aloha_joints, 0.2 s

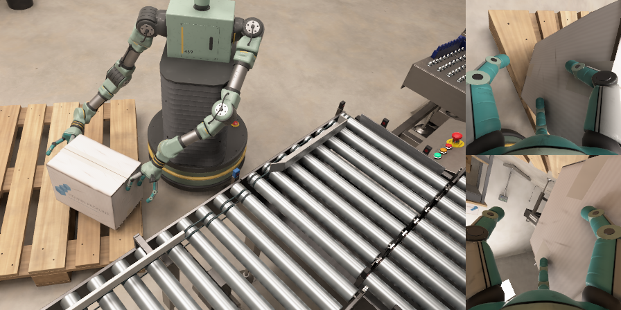R joints -10 25 34 43 -55 60 -52, 350 -591 346, 98 -9 -18, 10 99 3, 133, tips 0 -75 146, 64 35 147, -65 38 147. L joints 54 -9 -106 51 -150 29 29, 522 -214 363, 39 -53 -75, 40 -64 66, 100, tips 0 48 147, 58 -33 147, -47 -36 147. Torso joints 73. Camera 1605 126 1788, -69 3 -73, -5 99 9
[0.949, -0.153, -1.844, 0.897, -2.621, 0.504, 0.508, 0.70, 0.000, 0.048, 0.147, 0.058, -0.033, 0.147, -0.047, -0.036, 0.147, -0.177, 0.441, 0.595, 0.759, -0.964, 1.041, -0.914, 0.93, 0.000, -0.075, 0.146, 0.064, 0.035, 0.147, -0.065, 0.038, 0.147, 0.073]

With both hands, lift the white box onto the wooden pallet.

[0.943, -0.182, -1.857, 0.890, -2.609, 0.475, 0.491, 0.84, 0.000, 0.067, 0.146, 0.058, -0.034, 0.147, -0.057, -0.033, 0.147, -0.159, 0.431, 0.581, 0.755, -0.958, 1.055, -0.919, 1.00, 0.000, -0.075, 0.146, 0.059, 0.056, 0.143, -0.080, 0.060, 0.136, 0.049]
